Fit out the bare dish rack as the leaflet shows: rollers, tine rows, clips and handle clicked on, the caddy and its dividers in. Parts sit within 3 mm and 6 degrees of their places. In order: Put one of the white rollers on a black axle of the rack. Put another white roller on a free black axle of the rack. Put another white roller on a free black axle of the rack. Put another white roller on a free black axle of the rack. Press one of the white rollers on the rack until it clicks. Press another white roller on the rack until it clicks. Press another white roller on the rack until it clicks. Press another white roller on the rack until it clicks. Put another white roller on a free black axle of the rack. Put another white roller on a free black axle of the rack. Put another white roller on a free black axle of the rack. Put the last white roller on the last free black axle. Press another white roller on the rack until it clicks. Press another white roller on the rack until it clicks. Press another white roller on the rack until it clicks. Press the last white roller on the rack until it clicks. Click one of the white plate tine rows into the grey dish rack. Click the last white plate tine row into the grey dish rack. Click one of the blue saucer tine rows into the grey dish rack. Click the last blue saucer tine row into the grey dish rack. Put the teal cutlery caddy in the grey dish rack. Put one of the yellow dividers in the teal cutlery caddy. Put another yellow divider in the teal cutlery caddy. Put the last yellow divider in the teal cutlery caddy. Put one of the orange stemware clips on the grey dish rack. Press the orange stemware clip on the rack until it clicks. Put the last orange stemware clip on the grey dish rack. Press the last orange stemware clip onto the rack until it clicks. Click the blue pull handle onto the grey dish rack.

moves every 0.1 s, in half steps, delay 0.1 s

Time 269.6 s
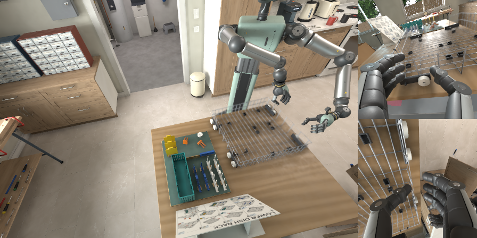C549 R663714464532594485594472522021t500480645i523519647m500519647r477519646e575615499 L690725415406517472479534592048t500534645i523468647m500468646r477468647e755659500

hold
hold
R469490509497500503500 L476478507498504491500
R437482516497500505500 L450460511498506483500
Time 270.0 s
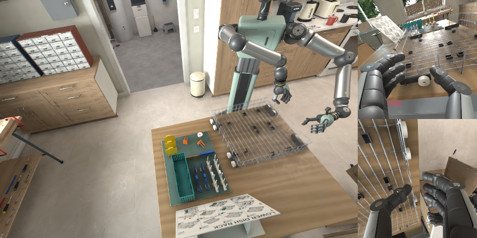C549 R662714465531594485594472522021t500480645i523519647m500519647r477518646e573614499 L690725415406518472480534592048t500534645i523468647m500468646r477468647e756656499

R409476522499500506500 L424450518497508475500
R391474529498500508500e424464520 L404450525497512467500
R383470529498502510500e420458527 L391462529497514460500
R385470529498502510500e421462531 L389480530496516456500
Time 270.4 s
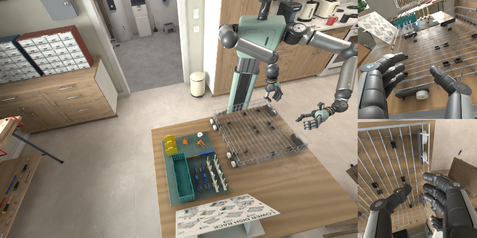C549 R642709469526595483595478522021t500480645i523519647m500519647r477518646e555607503 L672715418409536478493540592048t500534645i523468647m500468646r477468647e758643498

R385470529498500510500e419464539 L385492529497520450500
R383470529498500510500e420466546 L381494528496520446500
R383472527498502510500e423468550 L386494525494520443500
R383472529497502512500 L390492524495520441500
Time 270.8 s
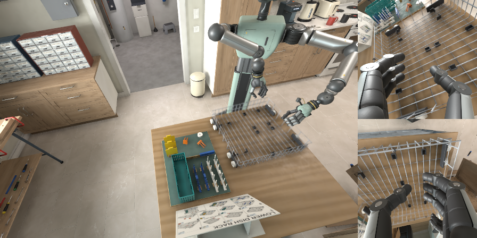C549 R616702475519596481596485522021t500480645i523519647m500519647r477518646e537599513 L647715424426566487521540589048t500534645i523468647m500468646r477468647e746637484

R380470530497500512500 L403494519496518446500
R382470531498500510500 L419494514496516452500
R384470531498500510500e427480576 L428494510496516454500
R385470529498500510500e434482582 L430492509496516454500
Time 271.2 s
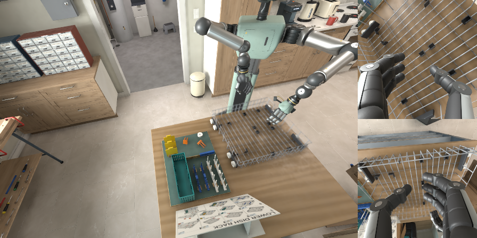C549 R590696481512597478597493521021t500480645i523519647m500519647r477518646e519594529 L628714427455589493546530584048t500534645i523468647m500468646r477468647e719628467

R387472528498502510500e438492582 L433492505496516454500e334452463
R385472529498502510500e439500587 L434492503496516456500e326454479
R385472529498502510500e445504588 L444492502494512462500
R385472529497500512500e451510589 L460494503496508470500
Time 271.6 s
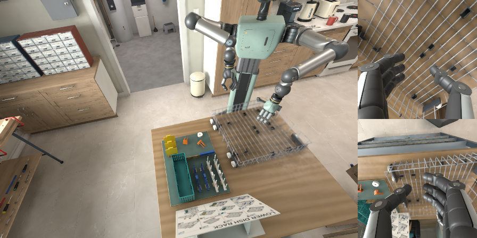C549 R564690486505597476598500521021t500480645i523519647m500519647r477518646e505593549 L614713428485599494563514576048t500534645i523468647m500468646r477468647e685619462

R387470528497500512500e455518590 L479494503498506483500
R391470527497502512500e460524587
R394470525497502512500e467528583
R396470524498502510500e475530574 L506500501
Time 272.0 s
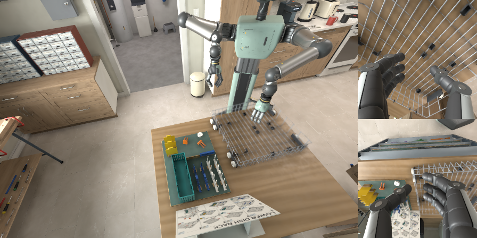C549 R538684492497596474598508520021t500480645i523519647m500519647r477518646e496599570 L609713428496600492567508574048t500534645i523468647m500468646r477468647e677618463

R407476520498502510500e480530559
R429482517498500508500e489522541
R461490510
hold
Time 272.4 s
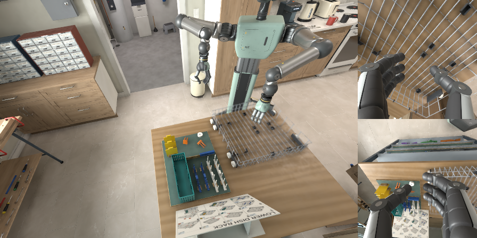C549 R520680496493596472597513520021t500480645i523519647m500519647r477518646e493605582 L609713428496600492567508574048t500534645i523468647m500468646r477468647e677618463

hold
hold
hold
hold
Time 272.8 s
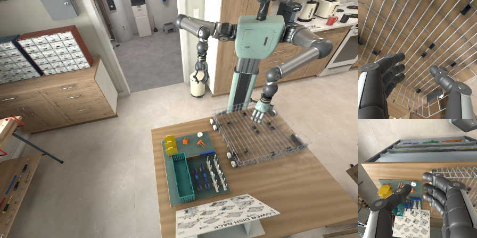C549 R520680496492596472597514520021t500480645i523519647m500519647r477518646e493604581 L610713428496600493567508574048t500534645i523468647m500468646r477468647e677618463

L503498503
R504498501 L506500501
hold
hold
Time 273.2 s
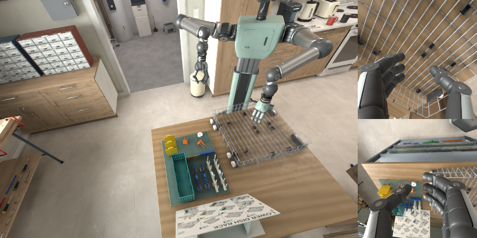C549 R519680496492596472597514520021t500480645i523519647m500519647r477518646e493604581 L610713428496600492567508574048t500534645i523468647m500468646r477468647e677618463

hold
R503498503
B502498497
B509490487
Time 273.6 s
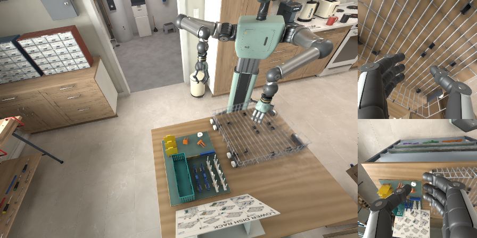C549 R520680496492596472597514520021t500480645i523519647m500519647r477518646e493604581 L610713428496600492567508574048t500534645i523468647m500468646r477468647e677618463

B519478475
B528467463
B534460454
B537456449
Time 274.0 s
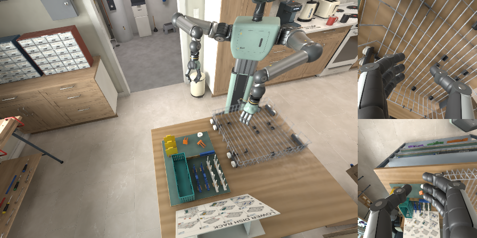C549 R496680502488596474599514509021t500480645i523519647m500519647r477518646e478604590 L579714425495600493574508566048t500534645i523468647m500468646r477468647e648618453

B538455449
B535458452
B529465459
B522474469
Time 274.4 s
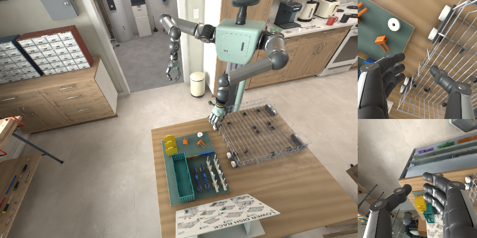C549 R465680514486596475599514496021t500480645i523519647m500519647r477518646e462604601 L537714427495600494582508556048t500534645i523468647m500468646r477468647e616618446

B513485483
hold
hold
hold
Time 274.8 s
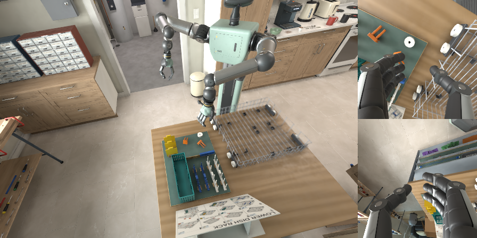C549 R457680519484596476599514492021t500480645i523519647m500519647r477518646e454604608 L525713428494600494585508553048t500534645i523468647m500468646r477468647e600618443

hold
hold
hold
hold
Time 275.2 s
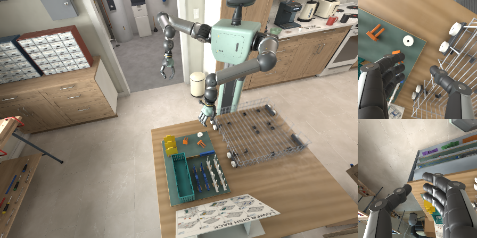C549 R456680519485596476599514492021t500480645i523519647m500519647r477518646e455604608 L525713428494600494585508552048t500534645i523468647m500468646r477468647e599618444

hold
hold
hold
L490524503
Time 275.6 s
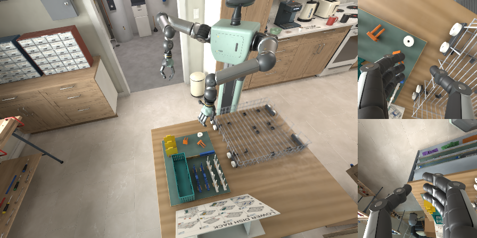C549 R457680519484596476599514492021t500480645i523519647m500519647r477518646e454604608 L525713428494600494585508553048t500534645i523468647m500468646r477468647e599618443

L476552503502500500500
L468576502504502498500
L466584500504502498500
L468578502
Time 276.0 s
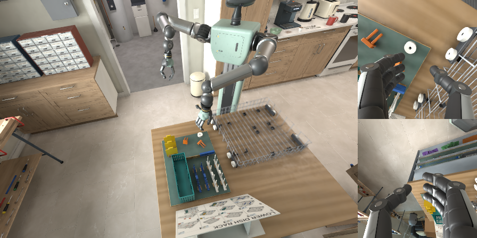C549 R456680519484596476599514492021t500480645i523519647m500519647r477518646e455604608 L518728429496600497585506552048t500534645i523468647m500468646r477468647e589629447

L478558503500500500500
L488532503500500502500
hold
hold
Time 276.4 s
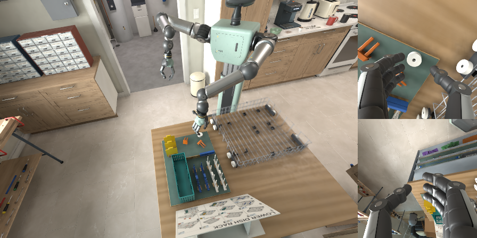C549 R457680519484596476599514492021t500480645i523519647m500519647r477518646e455604608 L514737429495600497585505552048t500534645i523468647m500468646r477468647e584635450

L504498502500500500500
hold
hold
L490508503
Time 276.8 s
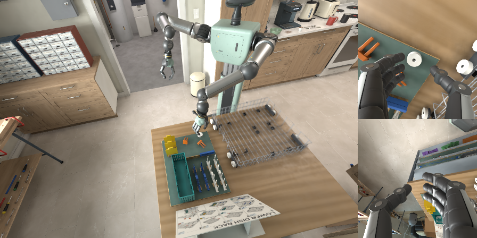C549 R457680519484596476599514492021t500480645i523519647m500519647r477518646e455604608 L514737429496600497585505552048t500534645i523468647m500468646r477468647e584635451

L480520505500498500500
L486536507
L496544502
L504540502
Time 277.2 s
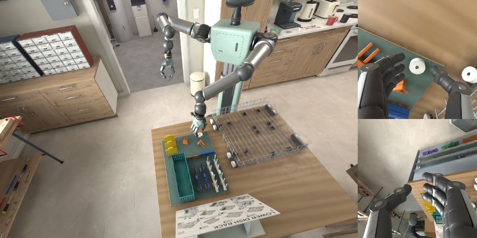C549 R457680519484596476599514492021t500480645i523519647m500519647r477518646e455604608 L511743430496600497585505553048t500534645i523468647m500468646r477468647e579639454

L504530502
L504514500
hold
hold
